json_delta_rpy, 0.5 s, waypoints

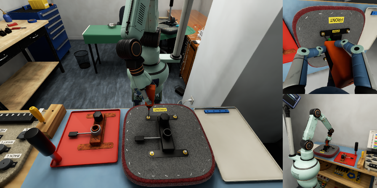R 409 -35 223, 9 31 -95, 49 82 31, 35, tips 0 -18 143, 29 5 145, -20 23 144. Base. Camera 866 -80 679, -73 2 -68, 2 100 1

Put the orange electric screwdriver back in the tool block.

{"arm": {"position": {"x": -2.0, "y": 0.0, "z": -10.0}, "rotation": {"roll": -0.7, "pitch": 0.0, "yaw": 0.0}, "grip": 0.14, "thumb": {"thumb_x": 0.0, "thumb_y": 18.3, "thumb_z": -10.0}, "index": {"index_x": -37.4, "index_y": -11.3, "index_z": -19.3}, "middle": {"middle_x": 20.6, "middle_y": -21.3, "middle_z": -12.0}}, "base": {"forward": 0.1, "left": 0.5, "turn_left": 0.0}}
